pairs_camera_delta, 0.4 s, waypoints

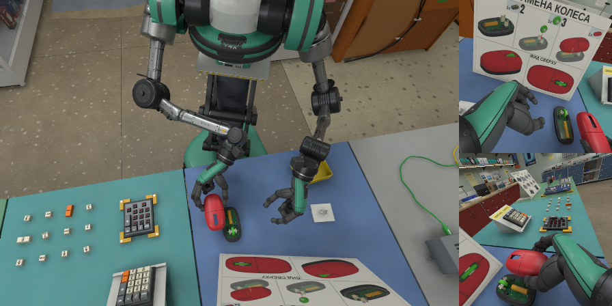R -51 158 778, 13 97 22, -98 16 -10, 53, tips 15 13 124, 24 80 125, 6 81 125, -10 43 56, -22 42 51. L 122 173 737, -72 47 51, -42 -88 22, 18, tips 15 -24 124, 15 -70 125, 6 -44 74, -9 -40 66, -21 -39 59. Base. Camera 1670, 3 -48 -88

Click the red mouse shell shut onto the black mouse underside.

R: position x=+41 y=+17 z=-6 rotation rx=-0.9 ry=+0.7 rz=+0.5 grip=-15 thumb thumb_x=+2 thumb_y=+29 thumb_z=-6 index index_x=-1 index_y=-14 index_z=-2 middle middle_x=+0 middle_y=-16 middle_z=-5 ring ring_x=+0 ring_y=-1 ring_z=+0 little little_x=+1 little_y=-1 little_z=+1 | L: position x=+0 y=+0 z=+0 grip=-1 thumb thumb_x=+0 thumb_y=+0 thumb_z=+0 index index_x=+0 index_y=+0 index_z=+0 middle middle_x=+0 middle_y=+0 middle_z=+0 ring ring_x=+0 ring_y=+0 ring_z=-1 little little_x=+0 little_y=+0 little_z=-1 | base forward=+0 left=+0 turn_left=+0.0
